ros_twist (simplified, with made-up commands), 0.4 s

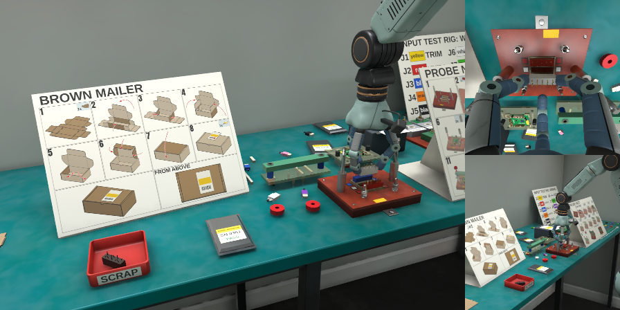R 396 6 73, 0 0 -100, 50 87 0, 41, tips 0 -32 146, 27 16 146, -19 11 144. Base. Camera -232 486 424, 89 -24 -39, -28 -96 -5

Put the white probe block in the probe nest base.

twist: {linear: {x: -0.003, y: -0.002, z: -0.011}, angular: {x: 0.00, y: 0.00, z: 0.02}}
gripper: {position: 0.026}
thumb: {thumb_x: 0.000, thumb_y: 0.000, thumb_z: 0.000}
index: {index_x: 0.004, index_y: -0.002, index_z: 0.000}
middle: {middle_x: 0.000, middle_y: 0.000, middle_z: 0.000}
cmd_vel: {linear: {x: 0.000, y: 0.000}, angular: {z: 0.000}}
